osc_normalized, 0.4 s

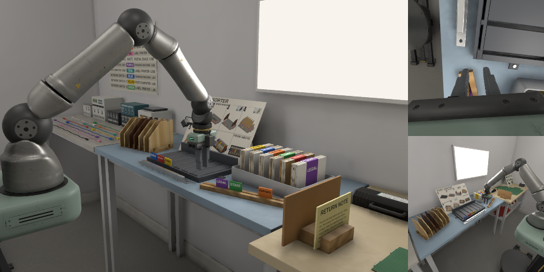R 591 -13 871, 0 0 -100, 97 23 0, 26. Base. Camera -142 -975 1238, 60 77 -21, 79 -61 0

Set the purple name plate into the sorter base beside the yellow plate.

[0.012, -0.515, -0.001, 0.000, 0.003, 0.113, 0.53, 0.000, 0.000, 0.000]
